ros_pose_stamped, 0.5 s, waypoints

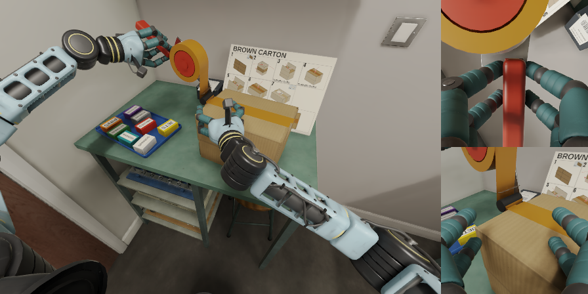R 530 168 218, 85 52 -12, 53 -85 1, 77, tips 18 -47 131, 19 47 131, -19 47 131, -19 -47 131. L 652 379 328, 87 -45 -18, 10 53 -84, 15, tips 18 15 131, 19 -16 130, -19 -16 131, -19 15 130. Base. Head 18 46. Camera 130 27 514, 66 22 -72, 31 -95 0
right_pose: {position: {x: 0.5299, y: 0.1677, z: 0.2182}, orientation: {x: -0.718, y: -0.207, z: -0.640, w: 0.178}}
right_gripper: {position: 0.0773}
right_thumb: {thumb_x: 0.0184, thumb_y: -0.0469, thumb_z: 0.1313}
right_index: {index_x: 0.0186, index_y: 0.0466, index_z: 0.1308}
right_middle: {middle_x: -0.0186, middle_y: 0.0474, middle_z: 0.1310}
right_ring: {ring_x: -0.0186, ring_y: -0.0467, ring_z: 0.1310}
left_pose: {position: {x: 0.6522, y: 0.3789, z: 0.3282}, orientation: {x: -0.211, y: 0.740, z: -0.438, w: 0.466}}
left_gripper: {position: 0.0147}
left_thumb: {thumb_x: 0.0178, thumb_y: 0.0151, thumb_z: 0.1311}
left_index: {index_x: 0.0186, index_y: -0.0158, index_z: 0.1299}
left_middle: {middle_x: -0.0186, middle_y: -0.0161, middle_z: 0.1310}
left_ring: {ring_x: -0.0186, ring_y: 0.0148, ring_z: 0.1305}
base: {forward: 0.0000, left: 0.0000, turn_left: 0.000}
head: {pan: 0.317, tilt: 0.795}

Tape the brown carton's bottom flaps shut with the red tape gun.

right_pose: {position: {x: 0.5304, y: 0.1687, z: 0.2154}, orientation: {x: -0.720, y: -0.204, z: -0.637, w: 0.182}}
right_gripper: {position: 0.0778}
right_thumb: {thumb_x: 0.0184, thumb_y: -0.0471, thumb_z: 0.1313}
right_index: {index_x: 0.0186, index_y: 0.0465, index_z: 0.1317}
right_middle: {middle_x: -0.0186, middle_y: 0.0434, middle_z: 0.1310}
right_ring: {ring_x: -0.0186, ring_y: -0.0464, ring_z: 0.1310}
left_pose: {position: {x: 0.6518, y: 0.3766, z: 0.3016}, orientation: {x: -0.269, y: 0.698, z: -0.509, w: 0.426}}
left_gripper: {position: 0.0002}
left_thumb: {thumb_x: 0.0186, thumb_y: -0.0159, thumb_z: 0.1132}
left_index: {index_x: 0.0196, index_y: 0.0273, index_z: 0.0968}
left_middle: {middle_x: -0.0176, middle_y: 0.0280, middle_z: 0.0984}
left_ring: {ring_x: -0.0176, ring_y: -0.0291, ring_z: 0.0933}
base: {forward: 0.0000, left: 0.0002, turn_left: 0.000}
